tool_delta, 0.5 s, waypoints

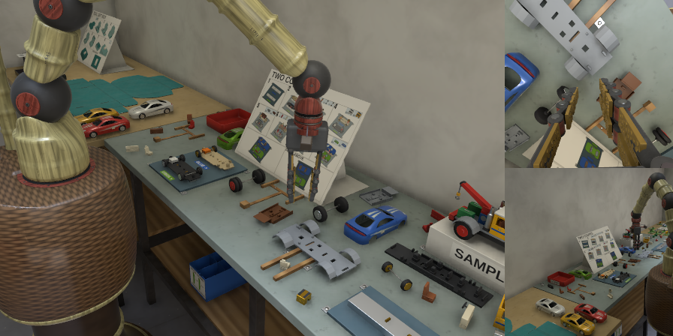R 123 547 944, -2 100 1, -100 -2 9, 34. Base. Camera 647, 0 46 89, 100 -1 0

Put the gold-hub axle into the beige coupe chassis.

R624343500501501450500 B500500500
